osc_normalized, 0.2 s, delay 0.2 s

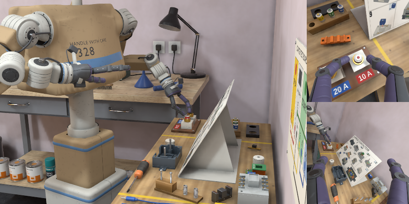R 295 -170 365, 37 92 -14, 87 -29 39, 126, tips 0 -74 146, 0 74 147. L 257 415 87, 66 -11 -75, -15 -99 1, 35, tips 0 26 146, 0 -25 146. Base. Camera 1001 -1089 578, -50 83 -26, 86 52 -2

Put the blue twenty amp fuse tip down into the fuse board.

[0.003, 0.002, 0.000, 0.000, 0.000, 0.000, -1.00, 0.000, 0.000, 0.000, 0.000, 0.000, 0.000, 0.247, 0.034, -0.023, 0.001, 0.000, -0.122, 0.40, 0.000, 0.000, 0.000, 0.000, 0.000, 0.000, 0.000, 0.000, 0.000]
